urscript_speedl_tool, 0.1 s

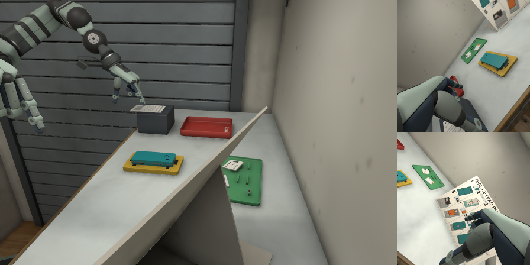R -261 133 322, 0 100 0, 98 0 -20, 61, tips 13 -11 103, 13 89 104, 5 37 63, -9 34 56. L -218 239 771, 0 100 0, -98 0 20, 61, tips 13 11 103, 13 -89 104, 5 -37 62, -8 -34 55. Base. Camera 376, 0 41 91, 100 -1 0

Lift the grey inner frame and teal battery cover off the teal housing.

speedl(in_tool([0.006, 0.001, -0.001, 0.00, 0.00, 0.00]), a=5) # right
rq_move(62) # right
set_thumb([0.000, 0.000, 0.000]) # right
set_index([0.000, 0.000, 0.000]) # right
set_middle([0.000, 0.000, 0.000]) # right
set_ring([0.000, 0.000, 0.000]) # right
speedl(in_tool([-0.005, 0.000, 0.002, 0.00, 0.00, 0.00]), a=5) # left
rq_move(63) # left
set_thumb([0.000, 0.000, 0.000]) # left
set_index([0.000, 0.000, 0.000]) # left
set_middle([0.000, 0.000, 0.000]) # left
set_ring([0.000, 0.000, 0.000]) # left
set_base([0.212, 0.171, -0.26])
